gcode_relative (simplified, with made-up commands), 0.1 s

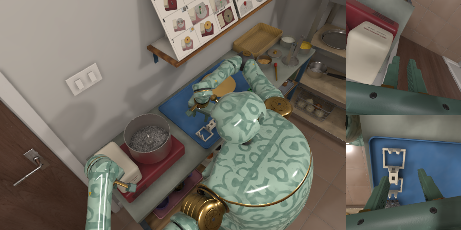R 386 -158 164, 8 -5 -100, 98 18 7, 52. L 388 365 287, 20 3 -98, -16 99 0, 16. Base. Camera -19 408 1078, 45 -42 -79, -76 -65 -8

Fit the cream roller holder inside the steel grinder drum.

T1 G91 G1 X-4.8 Y-18.3 Z-15.3 A1.0 B0.8 C-4.3 S51.9
